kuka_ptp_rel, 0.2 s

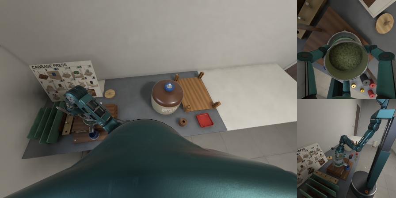R joints -44 27 107 29 -102 133, 391 357 149, 17 3 -99, 20 -98 0, 94, tips 0 -56 152, 48 27 153, -47 27 153. Torso joints 671. Base. Camera 97 -7 749, 49 -6 -87, -11 -99 0

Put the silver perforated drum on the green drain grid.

PTP_REL {A1 -0.18, A2 0.11, A3 -0.28, A4 -0.34, A5 -0.30, A6 0.06}
GRIP(78.7)
SET_index({index_x -0.8, index_y 1.5, index_z -0.1})
